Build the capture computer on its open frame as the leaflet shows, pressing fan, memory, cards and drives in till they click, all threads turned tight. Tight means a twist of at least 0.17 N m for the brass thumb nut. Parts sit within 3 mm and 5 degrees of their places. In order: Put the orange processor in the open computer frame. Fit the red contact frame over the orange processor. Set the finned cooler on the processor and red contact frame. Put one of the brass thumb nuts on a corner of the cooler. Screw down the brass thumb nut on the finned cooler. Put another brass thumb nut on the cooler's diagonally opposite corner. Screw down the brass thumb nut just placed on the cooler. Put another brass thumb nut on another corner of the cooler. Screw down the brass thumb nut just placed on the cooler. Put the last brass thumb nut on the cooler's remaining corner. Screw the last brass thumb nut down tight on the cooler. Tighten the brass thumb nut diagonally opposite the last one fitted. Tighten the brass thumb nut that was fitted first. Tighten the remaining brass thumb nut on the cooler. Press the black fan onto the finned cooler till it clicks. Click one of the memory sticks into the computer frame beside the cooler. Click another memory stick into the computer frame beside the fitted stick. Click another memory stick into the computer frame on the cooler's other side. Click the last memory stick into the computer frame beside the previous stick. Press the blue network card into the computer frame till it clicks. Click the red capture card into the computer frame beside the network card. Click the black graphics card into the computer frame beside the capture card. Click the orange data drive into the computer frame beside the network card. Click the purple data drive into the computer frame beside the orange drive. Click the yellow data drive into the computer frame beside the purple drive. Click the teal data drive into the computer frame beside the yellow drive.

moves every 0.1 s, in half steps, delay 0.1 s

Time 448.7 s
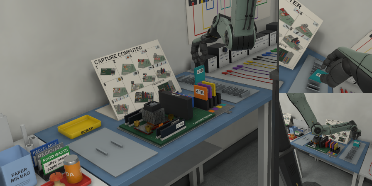C521 R560633699491599513449485585017t520538648i531574650m508574650r487549580e583578583

R501508524500484500500
R501516514500492500500
R499514504
R500504500
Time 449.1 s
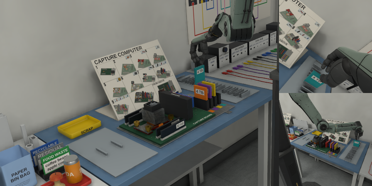C521 R560635705490599512438484577017t520538648i531574650m508574650r487549580e584573593

hold
hold
R500516500500498500500
R500532500
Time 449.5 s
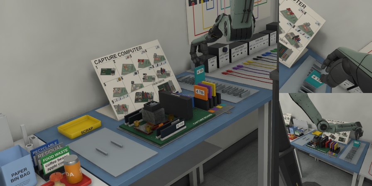C521 R560636705490599512438484577017t520538648i531574650m508574650r487549580e584573593

R502534501
R500526500
R500514500
hold
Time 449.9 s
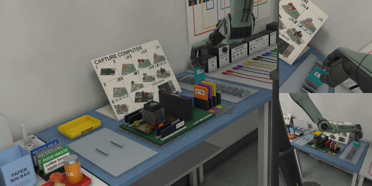C521 R560642706490599512437484576017t520538648i531574650m508574650r487549580e585572595

hold
Rt500501500i500497500m500499500
Rt500504500i500494500m500495500
hold
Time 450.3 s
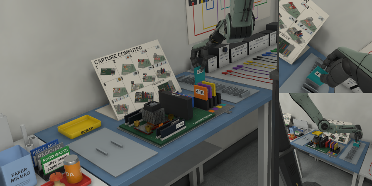C521 R560643706490599512437484576015t520539648i531572650m508573650r487549580e585572595

Rt500504500i500494500m500495500
Rt500503500i500494500m500495500
Rt500499500i499498499m500495500
Rt500504499i499497499m500499499
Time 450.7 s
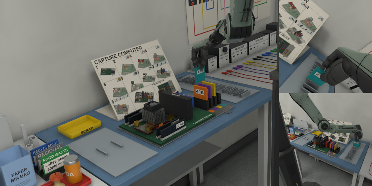C521 R560643706490599512437484576007t520541649i532566651m508567650r487549580e585572595

Rt501511497i499496498m500498498r500500497
Rt501517495i499493498m500496497r500500496
Ri498493497m500494497
Rt501515495i498491497m499493497r500500497
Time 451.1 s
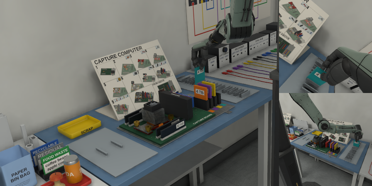C521 R560643706490599512437484576005t520543648i531566650m508567650r487549577e585572595

Rr500500497
Rr500500497
Rt502515495r500500497
Rr500501497
R498496499
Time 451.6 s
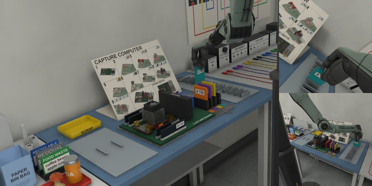C521 R560643706490599512437484576005t519543648i531566650m508567650r487549573e585572595

R498480499497500497500r500501497
R498466496492504494500
R500470484494512495500
R502482470497520497500r500502498
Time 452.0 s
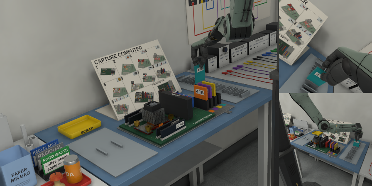C521 R560639705492599510438487577005t519543648i531566650m508567650r487550569e584572595

R503488456498528499500
R504488449500534500500
R504490446500538500500
R502490447500538500500
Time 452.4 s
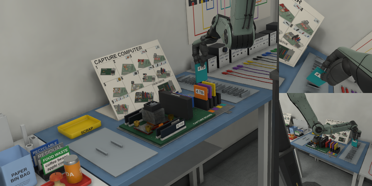C521 R561636696495599510455489589005t519543648i531566650m508567650r487552567e582579580

R501490446500538500500
R502490447500538500500
R502490447498538499500
R502490447498538499500
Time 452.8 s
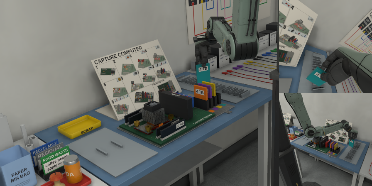C521 R562633685498599511483489598005t519543648i531566650m508567650r487552567e580584564

R504492446499538502500
R504492446499536502500
R502490447498536499500
R502490447498538499500
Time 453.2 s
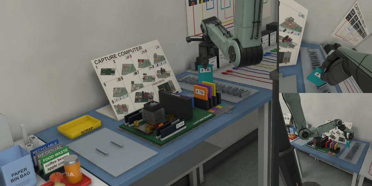C521 R563631673500599511511489599005t519543648i531566650m508567650r487552567e580586552

R502492447498538499500
R501492446497538500500
R501490446497538500500
R502492447497538500500
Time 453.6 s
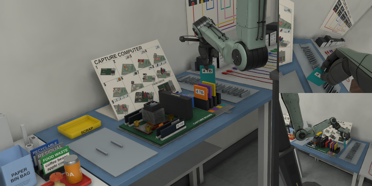C521 R563629661503599511539489591005t519543648i531566650m508567650r487552567e581587544

R502492447497538500500
R502492447496536499500
R501494452496534499500
R501496459498530499500
